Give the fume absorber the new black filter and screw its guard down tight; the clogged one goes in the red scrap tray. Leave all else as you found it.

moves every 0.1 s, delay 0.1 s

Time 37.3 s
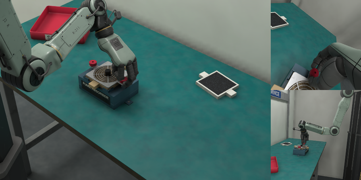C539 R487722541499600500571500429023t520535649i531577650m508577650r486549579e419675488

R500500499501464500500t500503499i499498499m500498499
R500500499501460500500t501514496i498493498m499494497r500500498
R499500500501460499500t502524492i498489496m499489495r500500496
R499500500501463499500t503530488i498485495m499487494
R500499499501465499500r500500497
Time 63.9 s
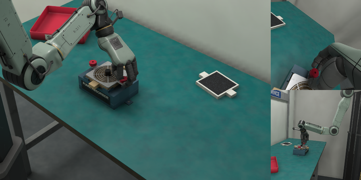C539 R487722541500600500564500423033t520530648i531582650m509582650r486548580e419675489

R500501501
hold
hold
R499501500
hold
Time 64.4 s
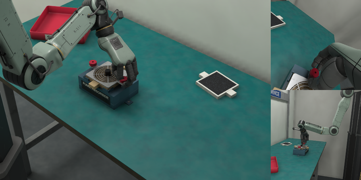C539 R487722541500600500564500423033t520530648i531582650m509582650r486548580e419675489

hold
Ri500498500m500499500
R501500500500499500500t500503500i500495500m500496500
R500500500500497500500t500504500i500494500m500495500
R500499500500493500500t500504500i500494500m500495500
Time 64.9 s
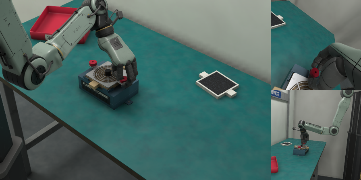C539 R487722542500600500565500424031t520531648i531580650m509581650r486548580e419675489

R500499500500487500500t500504501m500495500
R500500500500475500500t500503500i500499499m500499499
R499500500500464500500t500504500m500500499
R499500500501460500500t500505499i500495499m500496499r500500499
R499500499501460500500t501512497i499490498m499492498r500500497
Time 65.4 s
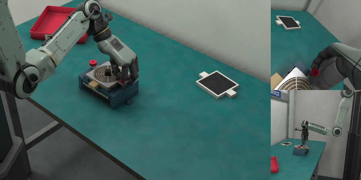C539 R487722541499600499588501453022t520536649i531577650m508577650r486548580e414677480

R500499499501462499500t502521493i498485496m499487496r500500496
R500500500501465499500t502523492i497485496m499487495
R499500500501468499500t501520493i498487496r500500497
R499499499501470500500t501517495i498489497m500491497r500500497
R500500499501472500500t500514496i499490497m500492497r500500497
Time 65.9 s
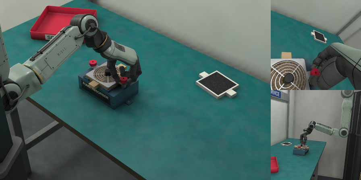C539 R487722541500600499598501520018t520537648i531574650m508574650r487548575e404678466

R500500500501473500500t500512496i498491497m500493497r500501497
R499499500500473500500t500510497i499493498m500494498r500501497
R500500499500473500500t500508498i499494498m500495498r500501497
R500500499501473500500m500496498r500501497
R500499499500472500500t500508498
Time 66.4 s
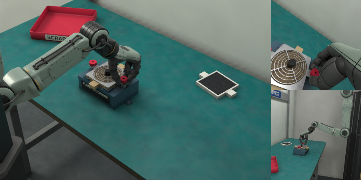C539 R487722541500600500574500567019t520536649i532573650m508574650r486549571e402678464

R500500499500472500500i498495499m500496499r500501498
R500500499500471500500t501509498r500502498
R500500499500468501500t501511497i498494498m500495498
R501500500500465501500t501510498
R501500500500462500500t501508498i499494498m500495498
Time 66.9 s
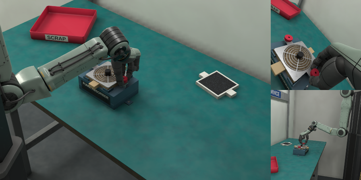C539 R487722541500600500528500596019t519536648i531574651m508575650r486552567e409678470

R501500500499460500500
R501499500499458501500t502511497
R501499500499458501500i499494498
R501498500499458501500m500495498
R501498500499461501500t501511497i499493498
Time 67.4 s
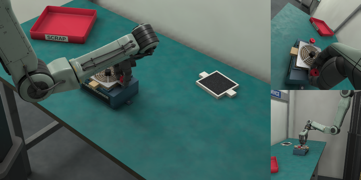C539 R487722541500600501454500589019t519536648i531573650m508575650r486552567e429675479

R501498500499476501500t501512497m500494498
R500499501499492500500i499492498
R500499500
hold
Rt501509498i498494498m500495498
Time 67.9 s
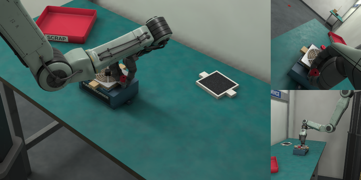C539 R488721541500600500424499565019t520536648i531573650m508574650r486552567e439671485

Rt501507499i498495499m500496499
Rt501506499r500499501
hold
R501500499
Rt501504499i500496499m500498499r500499502
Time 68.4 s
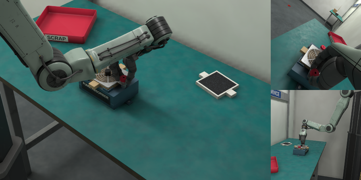C539 R488721541500600500425500566020t520535649i531573651m509575650r486551568e439671485

Rr500499503
Rr500499504
R501498500t500503499i499497499r500499504
R500495500r500499503
R501491499500501500500t500504499
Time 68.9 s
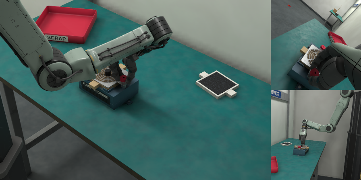C539 R488721541500600500425500566020t520535649i531574651m509575650r487550572e439671485

R503488499500504500500t501507499i499495499m499497499
R506489498500511500500r500501499
R510492496500520500500t501508498i499495498r500501497
R515498494500526500500t501507498
R519504493500529500500t501506499i499496499
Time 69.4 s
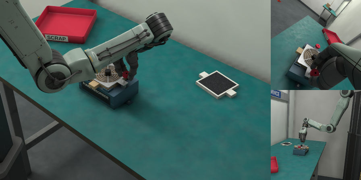C539 R490716540500600500433500574020t520535649i531573651m508575650r487550573e438672483

R524510491500529500500t501507499i499496499
R529516490500529500500t501511497i499494498m500495498r500501499
R534523488500526500500t501509498r500501498
R538530486500522499500t501507498i499495498m500497498
R537532487500516499500m500497499
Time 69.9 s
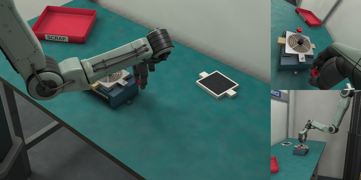C539 R505722535498600500485500599019t520536649i531573650m508574650r486551570e435674478

R530529490500509499500t501508498
R521526493500505498500t502512497i499494498m500496498
R514521495t502514496i499493498m500494498r500500499
R508517497
R505513499t502514496r500501499
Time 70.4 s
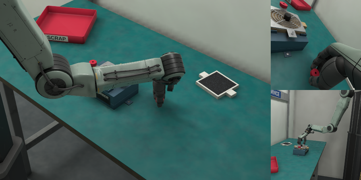C539 R519738530499600500503500600019t520536649i531573650m508574650r486551569e442671477

R502511499i499492498
R501508499t501509498i499494498m500496498
R500505500
Rt501508498
Rt501510498m500495498
